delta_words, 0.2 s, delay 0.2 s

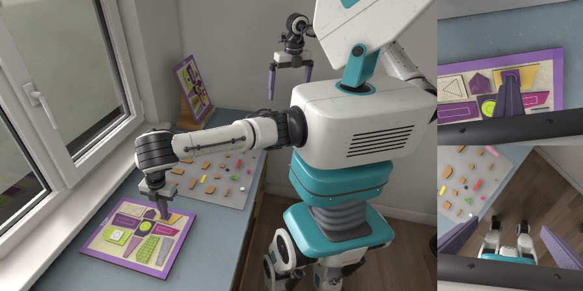R 259 439 935, 0 100 0, 98 0 20, 128. L -242 796 644, 0 100 0, 95 0 -30, 0. Base. Camera 1590, -2 59 81, 100 4 0

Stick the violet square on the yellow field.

R right 0 L right 1 down 8 tipaway 0 open 1 B500500500
